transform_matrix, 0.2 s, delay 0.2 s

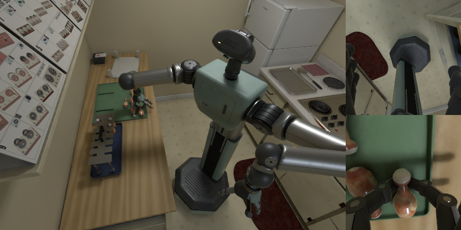R 200 -624 39, -3 2 -100, -85 53 4, 9, tips 0 -15 145, 23 94 136, 0 11 146, -23 92 138. L 355 340 331, 0 0 -100, 48 -88 -1, 126, tips 0 76 145, 23 -74 147, 0 -74 147, -23 -74 147. Base. Camera 727 330 1106, -46 -49 -74, -74 67 1
right matrix: -0.529 -0.848 -0.034 0.200 -0.848 0.529 0.023 -0.624 -0.001 0.041 -0.999 0.039; gripper: 0.009; thumb: 0.000 -0.015 0.145; index: 0.023 0.094 0.136; middle: 0.000 0.011 0.146; ring: -0.023 0.092 0.138
left matrix: 0.876 0.482 -0.003 0.355 0.482 -0.876 0.005 0.340 0.000 -0.006 -1.000 0.331; gripper: 0.126; thumb: 0.000 0.076 0.145; index: 0.023 -0.074 0.147; middle: 0.000 -0.074 0.147; ring: -0.023 -0.074 0.147
base: 0.000 0.000 0.000

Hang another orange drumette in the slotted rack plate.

right matrix: -0.529 -0.848 -0.034 0.198 -0.849 0.529 0.023 -0.629 -0.001 0.041 -0.999 0.066; gripper: 0.000; thumb: 0.000 -0.012 0.143; index: 0.023 0.089 0.139; middle: 0.000 0.008 0.145; ring: -0.023 0.095 0.135
left matrix: 0.876 0.482 -0.003 0.355 0.482 -0.876 0.004 0.340 -0.001 -0.005 -1.000 0.331
